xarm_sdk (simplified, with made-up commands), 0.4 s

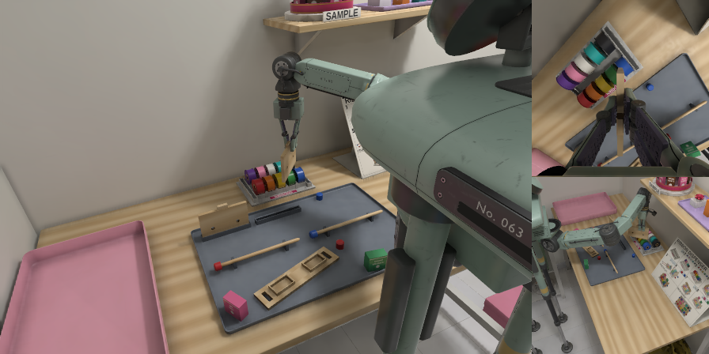R 803 41 188, 0 0 -100, -59 -81 0, 9. Base. Camera -148 392 668, 83 -23 -51, -30 -95 -7
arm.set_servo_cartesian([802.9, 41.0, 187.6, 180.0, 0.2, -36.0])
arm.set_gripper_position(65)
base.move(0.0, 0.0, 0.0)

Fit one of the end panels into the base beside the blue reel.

arm.set_servo_cartesian([844.6, 16.3, 187.5, 180.0, -0.3, -18.3])
arm.set_gripper_position(0)
base.move(-0.1, -0.2, 0.0)
